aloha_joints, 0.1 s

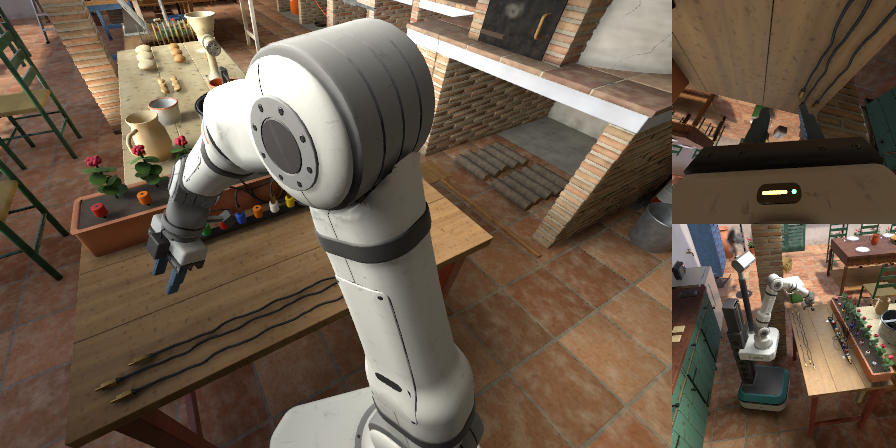R joints -35 17 114 43 46 60, 410 373 954, -12 51 -85, -84 -51 -19, 42. Torso joints 413. Base. Camera 2 131 1446, 68 -16 -71, -23 -97 0
[-0.603, 0.291, 1.986, 0.753, 0.798, 1.055, 0.38, 0.413, 0.000, 0.000, 0.000]

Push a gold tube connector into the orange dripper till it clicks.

[-0.650, 0.316, 2.070, 1.082, 0.783, 0.950, 0.38, 0.413, 0.000, 0.000, -0.001]
